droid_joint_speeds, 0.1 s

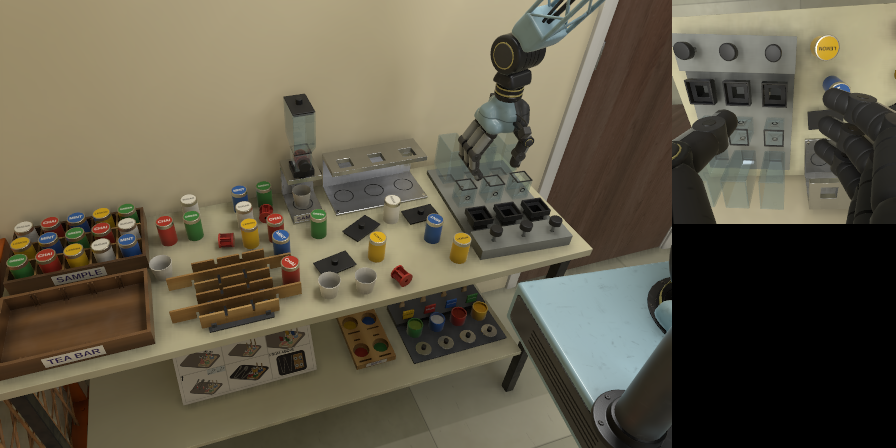R joints 12 36 18 113 -21 35 -70, 663 23 246, -1 -2 -100, -1 100 -2, 84, tips 0 -60 176, 30 46 178, 0 46 178, -30 46 178. Torso joints 609. Base. Camera -281 600 962, 73 -15 -66, -19 -98 1

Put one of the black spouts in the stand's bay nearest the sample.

[-0.02, 0.17, -0.06, -0.06, -0.07, -0.11, 0.02, 0.53, 0.000, 0.033, 0.002, 0.000, -0.025, 0.000, 0.000, -0.025, 0.000, 0.000, -0.025, 0.000, 0.000, 0.000, 0.000, 0.00]
